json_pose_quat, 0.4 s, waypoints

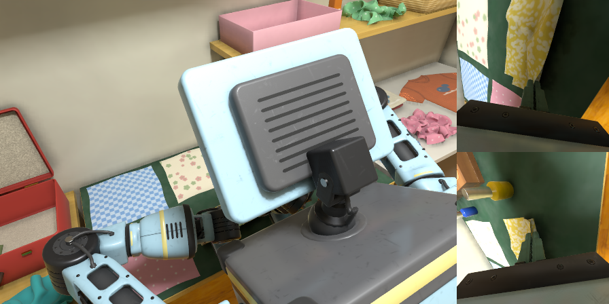R 451 -79 31, 54 0 -84, -84 0 -54, 2. L 451 104 32, 54 -1 -84, -84 0 -54, 2. Base. Camera -55 255 762, 71 -32 -63, -46 -89 -7
{"right": {"position": [0.451, -0.079, 0.031], "rotation": [0.198, -0.678, 0.680, -0.197], "gripper": 0.002}, "left": {"position": [0.451, 0.104, 0.032], "rotation": [0.196, -0.679, 0.679, -0.200], "gripper": 0.002}, "base": [0.000, 0.000, 0.000]}

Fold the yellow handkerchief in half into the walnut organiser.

{"right": {"position": [0.467, -0.078, 0.057], "rotation": [0.213, -0.674, 0.675, -0.213], "gripper": 0.000}, "left": {"position": [0.467, 0.104, 0.057], "rotation": [0.214, -0.673, 0.674, -0.215], "gripper": 0.000}}
